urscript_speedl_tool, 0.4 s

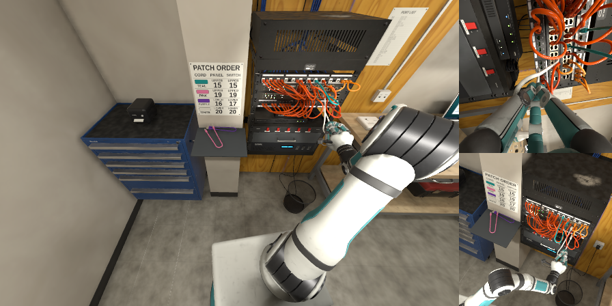R 506 462 625, 2 -9 100, 87 -48 -6, 1, tips 0 -8 151, 8 -2 151, 5 8 149, -5 7 151, -9 -3 151. Base. Camera 1622, 0 73 69, 100 0 0

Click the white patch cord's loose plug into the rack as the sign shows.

speedl(in_tool([0.010, -0.007, 0.010, -0.14, -0.02, -0.07]), a=5)
rq_move(154)
set_thumb([0.000, 0.000, 0.000])
set_index([0.000, 0.000, 0.000])
set_middle([0.000, 0.000, 0.000])
set_ring([0.000, 0.000, 0.000])
set_little([0.000, 0.000, 0.000])
set_base([0.000, 0.000, 0.000])
